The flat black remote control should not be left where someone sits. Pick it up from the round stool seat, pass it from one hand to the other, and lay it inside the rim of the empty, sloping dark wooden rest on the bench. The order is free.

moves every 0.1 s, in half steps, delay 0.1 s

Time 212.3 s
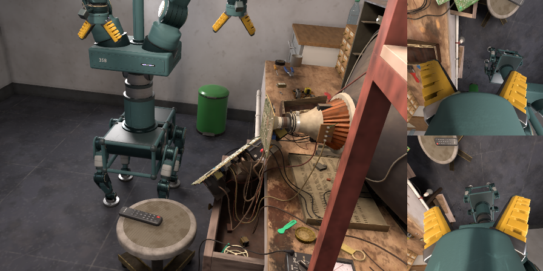C529 R415582570500600500401500515087e379496637 L531568569500600500401500515087e508494647

hold
R500504500 L500504500
R500516500e500516500 L500516500e500516500
R500532500e500534500 L500532500e500534500
R500546500e500544500 L500546500e500544500
R500552500e502544497 L500552500e501542498
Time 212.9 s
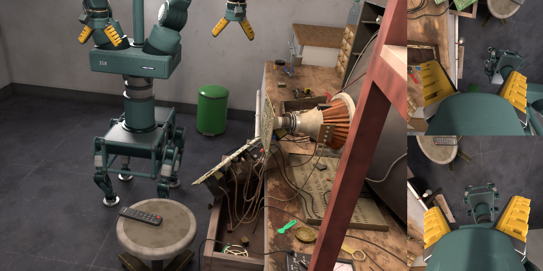C529 R415587570500600500401500515087e379500637 L531573569500600500401500515087e508497646

R500548500e501542498 L500546500e501542498
R500542500e500542500 L500542500e500542500
R500540500e500542500 L500542500e500542500
R500542500e500542500 L500544500e500542500
R500540500e500540500 L500540500e500540500
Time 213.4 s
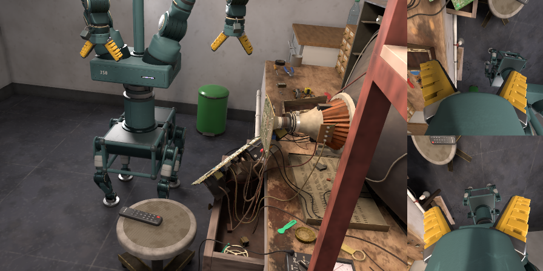C529 R415600570500600500401500515087e379512637 L531586569500600500401500515087e508509646

R500540500e500540500 L500540500e500540500
R500534500e499538502 L500534500e499540502
R500526500e497538505 L500526500e498538503
R500512500 L500512500
hold
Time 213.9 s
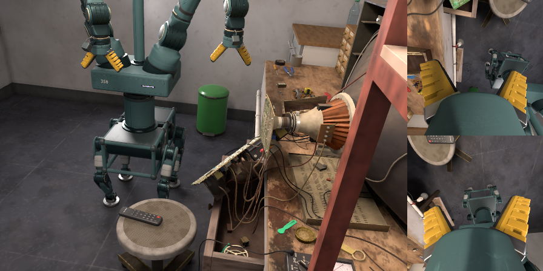C529 R415609570500600500401500515087e379522637 L531595569500600500401500515087e508520646

hold
hold
hold
L492510494500496500500
L479522488500490500500
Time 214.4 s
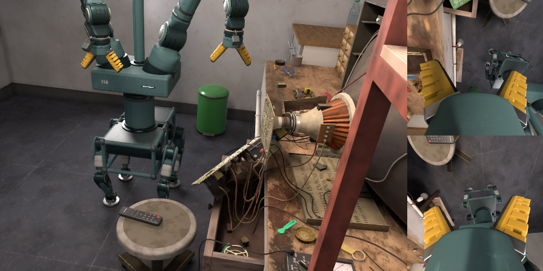C529 R415608570500600500401500515087e379523637 L531595569500600500401500515087e508520646

L462542477500484500500
L448558470500478500500
L438570463500472500500
L432576462500468500500
L432580462499468502500
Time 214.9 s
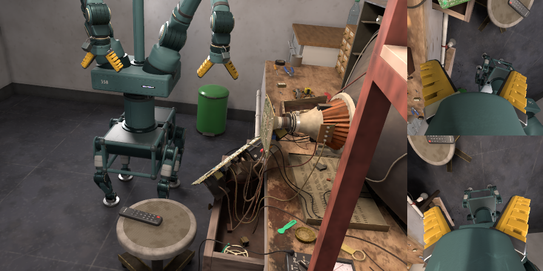C529 R415609570500600500401500515087e379523637 L518609562500600500400500495087e507523638

L432582462499468502500
L435584461499466502500
L437582461498468499500
L439582462498468499500
L439584462499468502500
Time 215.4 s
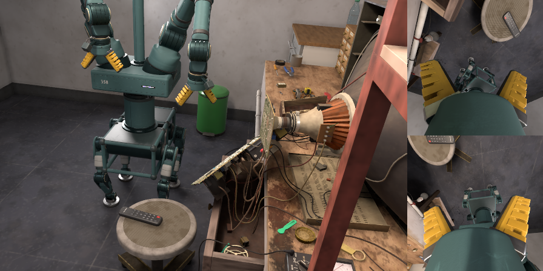C529 R415609570500600500401500515087e379523637 L500632552500600500407500464087e501531621

L438588463499468502500
L442588464499468502500
L442588464497468501500
L447590464498468499500
L446594466500468500500
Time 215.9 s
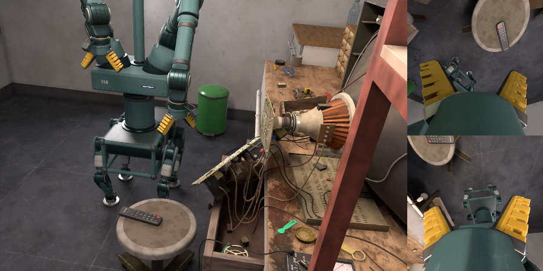C529 R415608570500600500401500515087e379523637 L484656542499600499422499438087e491545603

L448594466499468502500
L453594466497468501500
L455594467497468501500
R500500500 L456598468497468501500
L458600469498468499500
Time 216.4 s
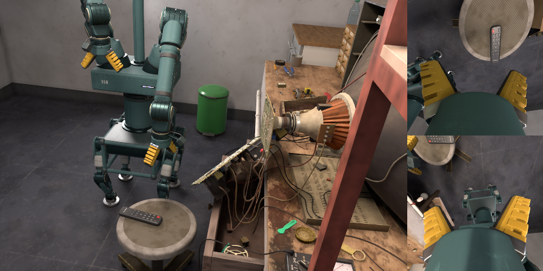C529 R414609570500600500401500515087e379523637 L471681532499600499444498417087e478566589

L462602470498468499500
L467600471497470501500
L470602473499478502500
L475598476499486502500
L482584481
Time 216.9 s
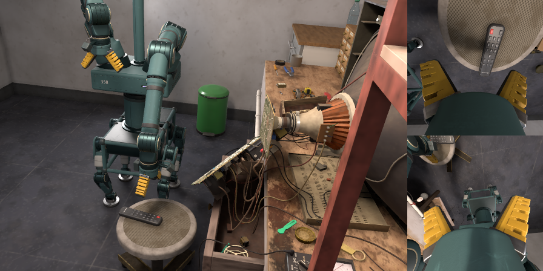C529 R415608570500600500401500515087e379523637 L461709525499600498467498406087e467595583

L490558486
L496534492
L499516497
L499508497
L499504497
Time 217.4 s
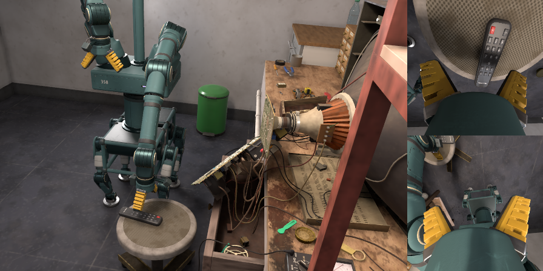C529 R415608570500600500401500515087e379523637 L459721522499600498469498405087e465613584

hold
hold
L497512498
L493528496498500499500
L493546496
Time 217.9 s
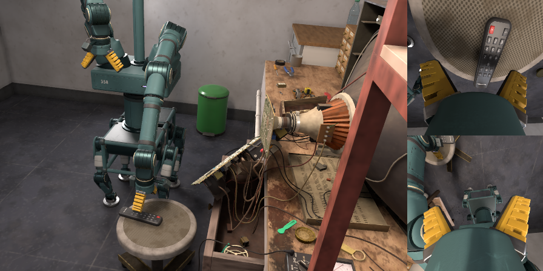C529 R415608570500600500401500515087e379523637 L458723522499600498469497405087e465615584

L496554495497500501500
L498546496
L498532499
L500516500
L501506503
